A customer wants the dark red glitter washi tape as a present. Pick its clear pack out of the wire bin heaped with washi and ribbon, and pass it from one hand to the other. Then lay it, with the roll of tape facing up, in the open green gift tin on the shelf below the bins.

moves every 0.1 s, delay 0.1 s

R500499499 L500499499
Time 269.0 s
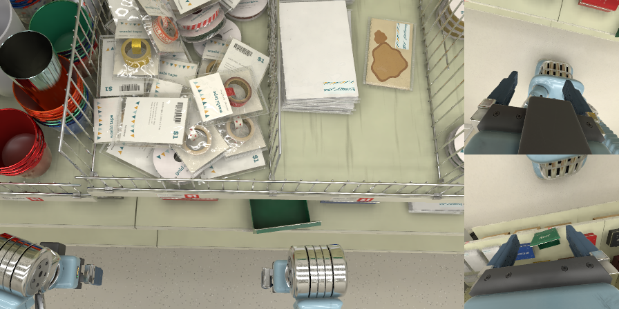C571 R530725265500600500400500503094e531701193 L428725268500600500600500497094e408705201

R500496499 L500496499
R500491499e499492501 L500490499e500492501
R500483499e500483500 L500483499e500483500
R500476499e500478501 L500476499e500478501
R500472499e498479504 L500472499e502479503
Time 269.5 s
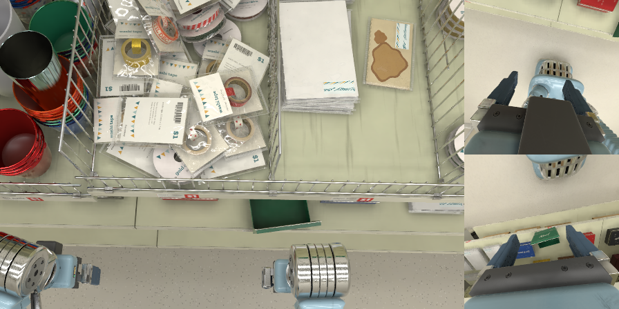C571 R530719265500600500400500503094e531696194 L428719268500600500600500497094e408699201

R500473500e497480504 L500473500e502479503
R500477499e499479501 L501477500e501479501
R500478499e500479500 L500478499e500479500
R500478499e500479500 L500478499e500479500
R500478499e500479500 L500478499e500479500
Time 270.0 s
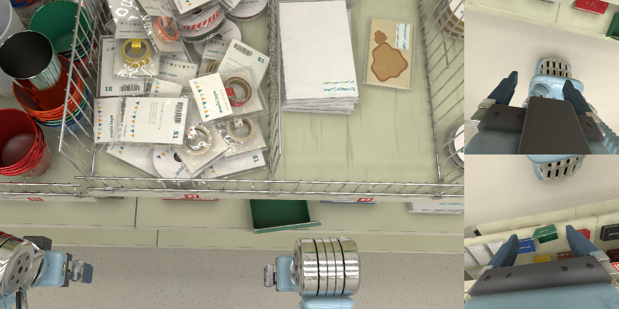C571 R530706265500600500400500503094e531685194 L428706268500600500600500497094e409687202

R500478499e500479500 L500478499e500479500
R500481499e501479498 L500481499e499479499
R501488499e502482497 L500488499e498483497
hold
hold
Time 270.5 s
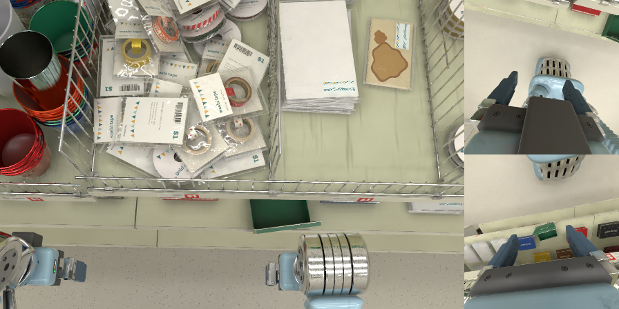C571 R530699265500600500400500503094e531675193 L428699268500600500600500497094e408678200

hold
hold
hold
R494493507503506504496 L506493504506506501486
R488487515507514507491 L513488510513512503463
R484483521510519510500 L519482515518517504500
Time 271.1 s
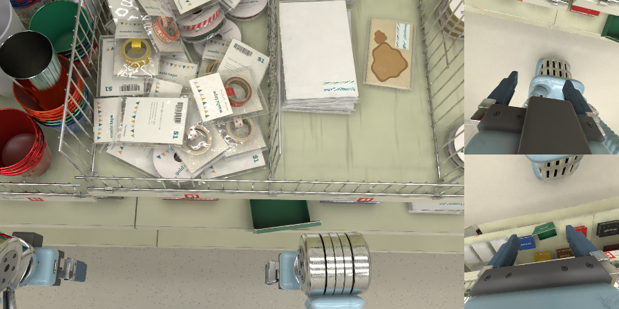C571 R528697267496600503400496509085e530676195 L430698269499600506600501492081e409678199

R481479524512522512494 L524478519521520505460
R480478527513524513500 L529474522522521505469
R480477528513525514494 L531472523521520505460
R481477528513524514500 L531474524518517504469
R481477528513524513495 L529477527516515503500
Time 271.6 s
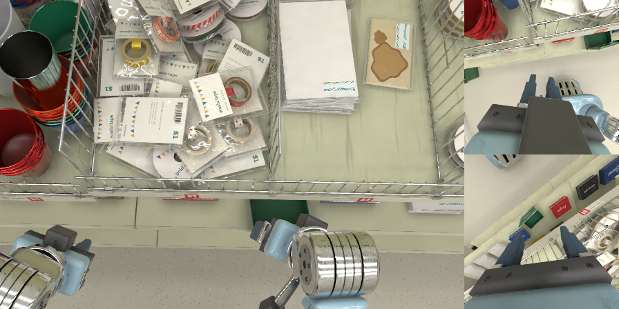C571 R518687281481594529416469545073e527677198 L444686280499591542590519461009e413677199

R481476528513524513500 L525484535515513503500
R482476528513525514494 L521489542514512502500
R482476530514525514500 L516495546512511502500
R482476531514526514494 L513499546511510502500
R483481531513525513500e477503501 L511500545510509502500
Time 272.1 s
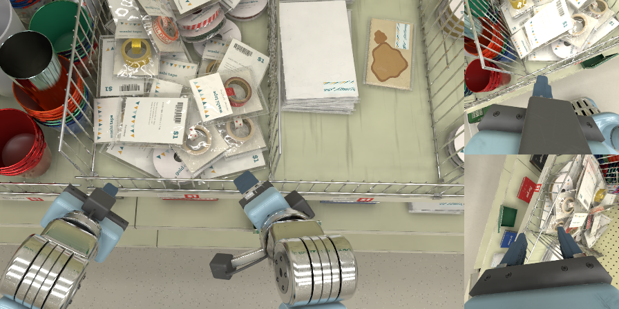C571 R509675297480578559454440565056e520677199 L456680301507579561578534448000e420680209

R485486530513524513500e475503501 L511500545510509502500
R488494529512521511500 L511500544510509502500
R490502528510518510500 L511501543510509502500
R492510529509517509500 L509500537509507501500
R494516529509516508500 L506500528507505501500
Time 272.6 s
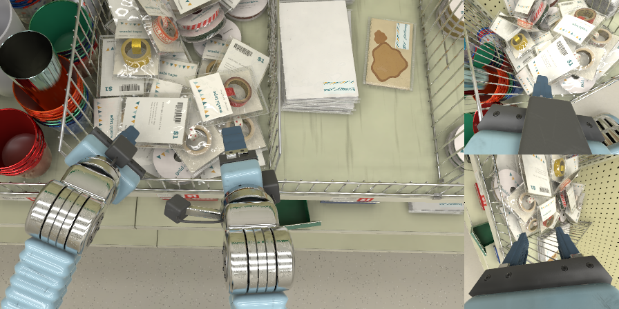C571 R502672314493561579495421561056e508680200 L462681325516568572567546442000e427687223

R495516526508513506500 L503499515504503500500
R497513520506510505500
R498507511
R500502503501502501500
hold
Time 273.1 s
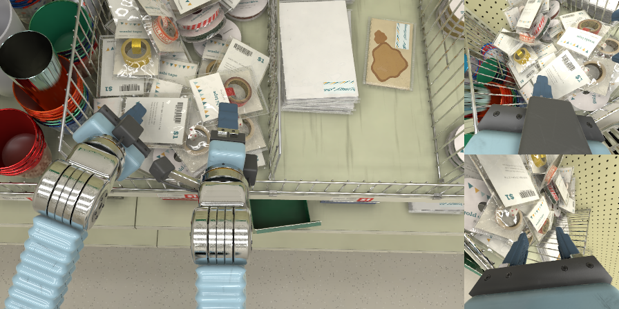C571 R500679325502553585513416552056e501682202 L463681330518564575565549442000e428688225

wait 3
R500498498 L500498499
R500497498 L501497498
L501497498
hold
hold
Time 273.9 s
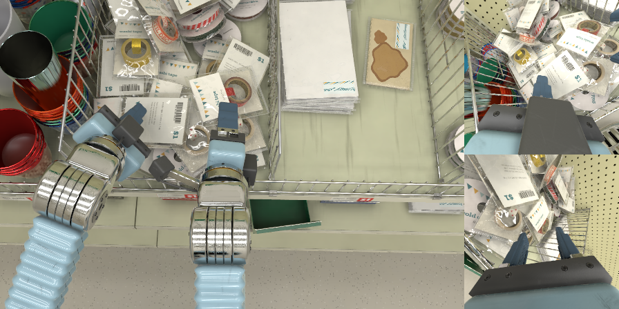C571 R500679324503553585513416552056e501682202 L464681330518564575565549442000e428688225

R501502502500500501500 L501505501
R501506506499501501500 L502510503500500501500
R501510508499501501500 L503512504
R500511508499500501500 L503511503
R501511507 L502507501
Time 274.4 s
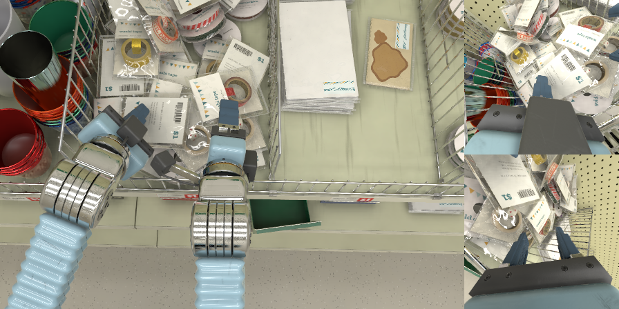C571 R500683327503554584515417553056e501684205 L465685332518564575564550442000e426688225

R501509507500500501500 L500503500
R501505509 L500501499
R502503513
R503502515
R503501514 L500499499
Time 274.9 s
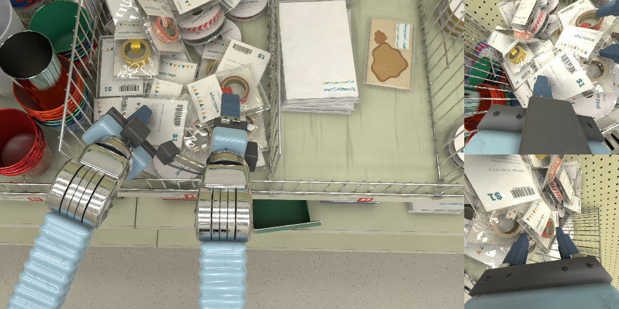C571 R500687333502555584515417554056e501686211 L465687332518564575565550442000e426687224

R502500508
hold
hold
hold
hold
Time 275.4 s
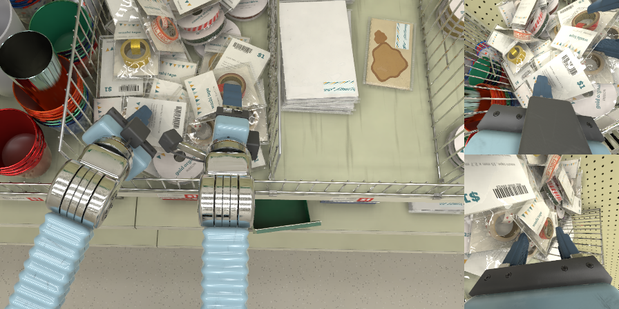C571 R501687336502554584515417554056e502687214 L465687332518564575564550442000e426687224

hold
hold
hold
hold
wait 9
R500500498500500500497
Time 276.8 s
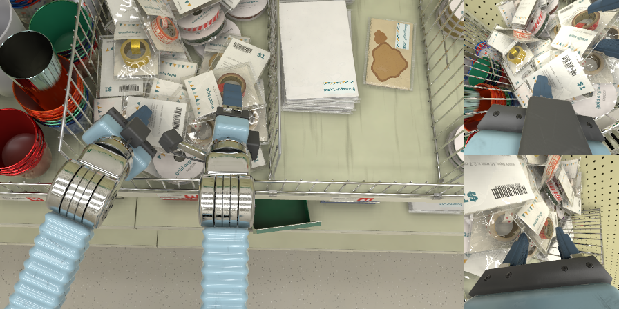C571 R501687336502554584515417554056e502687214 L465687332518564575564550442000e426687224

R500503497
R499504496500500500497
R499505496499500500497
R499506496499500500497
R499506497498500500497
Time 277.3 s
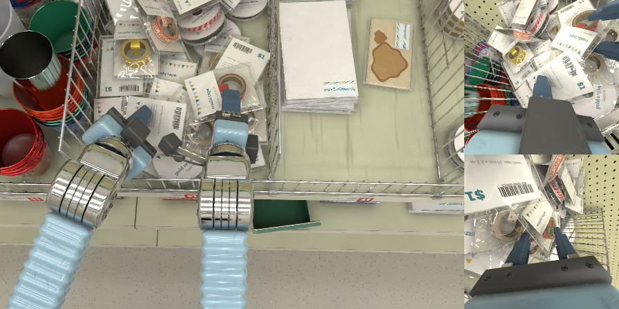C571 R501690335502555583515417554047e501686211 L465687332518564575564550442000e426687224

R499504497498500500497
R500504498499500500497
R499501498500500500497
R500500499500500500497
R500499499500500500497
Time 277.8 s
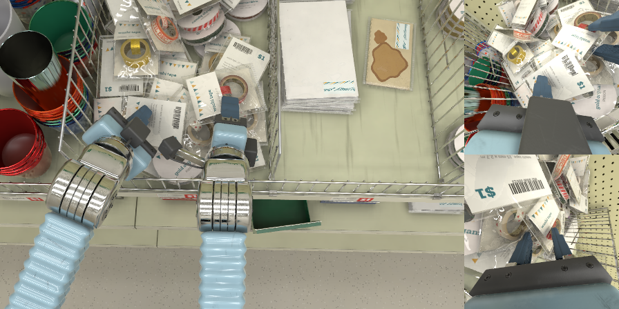C571 R500692334502556583515418556040e500686211 L465687332518564575564550442000e426687224

R500499499500500500497
R500499499500500500497
R501499499500500500497
R501499499500500500497
R500498499500500500497
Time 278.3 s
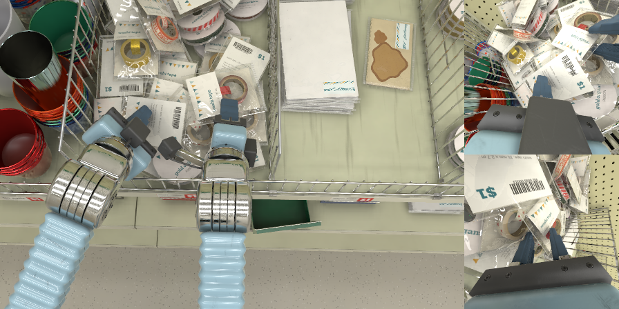C571 R500692334502557582515418556031e500686210 L465687332518564575564550442000e426687224

R500498500500500500497
R500499500500500500497
R500499499500500500497
R500499499500500500497
R500498499500500500497
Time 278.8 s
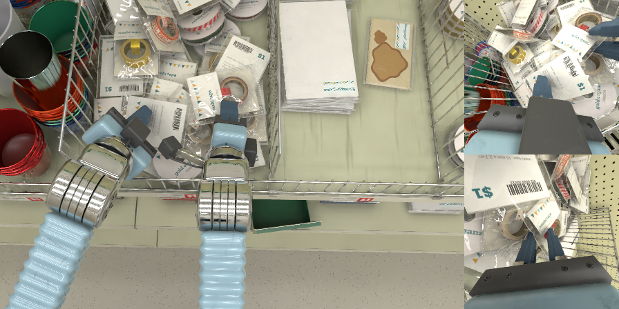C571 R500692334502557582515419556025e500686211 L465687332518564575564550442000e426687224

R500499499500500500497
R500499499500500500497
R500498499500500500497
R500498499500500500497
hold
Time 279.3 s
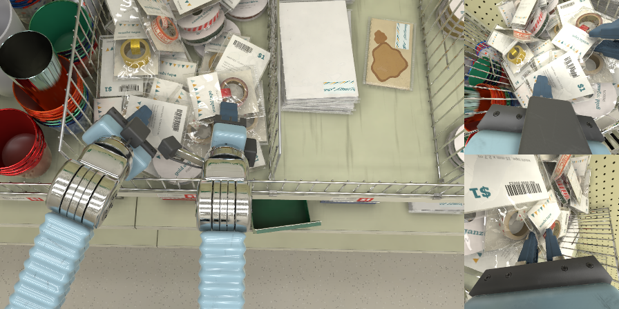C571 R500692334502557582515419556018e500686211 L465687332518564575564550442000e426687224

R501499499501500500497
hold
R500498499500500500497
hold
R500499499500500500497
